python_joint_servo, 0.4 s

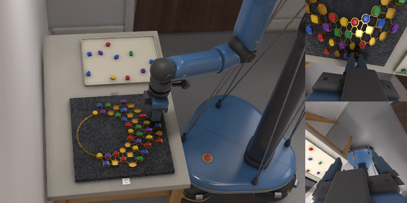R joints -27 28 86 0 -114 27, 532 11 141, 0 0 -100, 0 -100 0, 94. L joints 57 -6 112 0 -106 -23, 252 481 39, 0 0 -100, 57 -82 0, 13. Torso joints 760. Base. Camera -69 1438 1387, 21 -58 -79, -90 -44 9
right.servo_j([-0.465, 0.480, 1.509, 0.000, -1.989, 0.465])
right.gripper.move(0.094)
left.servo_j([0.994, -0.101, 1.955, -0.002, -1.852, -0.393])
left.gripper.move(0.013)
torso.move(0.760)
base.move(0.000, 0.000, 0.000)

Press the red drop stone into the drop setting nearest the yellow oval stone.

right.servo_j([-0.469, 0.487, 1.495, -0.002, -1.985, 0.468])
left.servo_j([0.994, -0.100, 1.893, -0.001, -1.792, -0.393])
left.gripper.move(0.000)
